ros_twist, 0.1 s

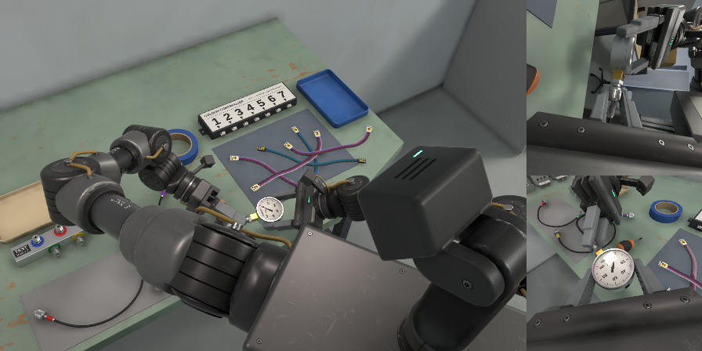R 437 317 98, -18 82 -54, 94 30 15, 62. L 385 373 93, -1 -94 -34, -31 -32 89, 19. Camera -242 99 1124, 58 21 -78, 41 -91 6

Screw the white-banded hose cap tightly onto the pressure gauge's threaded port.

right_twist: {linear: {x: 0.000, y: 0.000, z: 0.000}, angular: {x: 0.00, y: 0.00, z: 0.00}}
right_gripper: {position: 0.052}
left_twist: {linear: {x: -0.005, y: 0.000, z: 0.007}, angular: {x: 0.76, y: -0.71, z: 0.00}}
left_gripper: {position: 0.000}
